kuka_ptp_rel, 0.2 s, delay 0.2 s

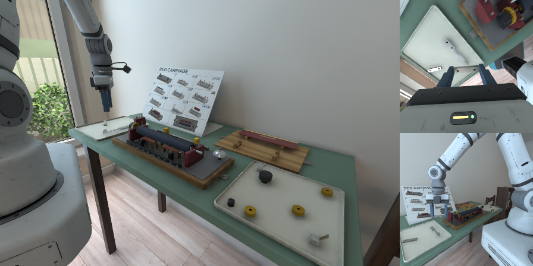R joints -58 22 116 1 42 77, 303 392 121, -1 0 -100, -33 -95 0, 59. Torso joints 467. Base. Camera 179 -402 307, 55 75 -37, 81 -58 4

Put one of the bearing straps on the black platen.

PTP_REL {A1 4.09, A2 -1.83, A3 2.75, A4 -0.24, A5 -0.72, A6 7.72}
GRIP(49.4)
